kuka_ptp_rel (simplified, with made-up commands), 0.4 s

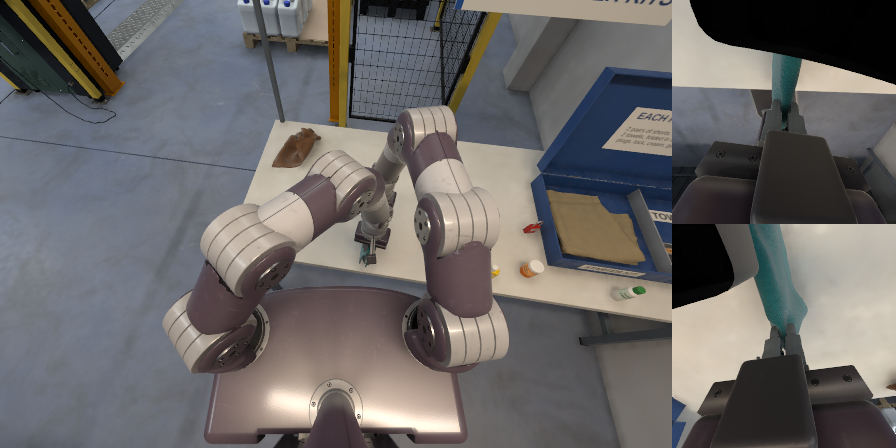R joints -8 55 20 87 -3 19 -152, 467 -139 949, -1 -2 -100, 30 95 -2, 10. L joints -46 44 40 74 3 21 26, 342 -110 950, 0 -2 -100, -30 -95 2, 12. Torso joints 894. Base. Head 0 62. Camera 8 -2 1751, 47 0 -88, 0 -100 0

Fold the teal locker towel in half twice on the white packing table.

R: PTP_REL {A1 -0.87, A2 -2.22, A3 1.08, A4 1.97, A5 -2.86, A6 0.28, A7 14.22}
R: GRIP(5.4)
L: PTP_REL {A1 3.95, A2 -5.34, A3 3.67, A4 4.89, A5 5.02, A6 -3.36, A7 -19.10}
L: GRIP(6.5)
